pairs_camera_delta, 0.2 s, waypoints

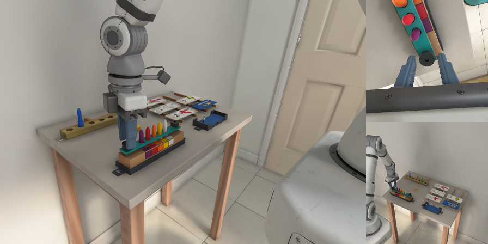R -131 40 503, -9 91 41, 57 38 -73, 35. Base. Camera 1090, 7 -91 -41

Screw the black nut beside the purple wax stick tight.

position x=+3 y=-33 z=-15
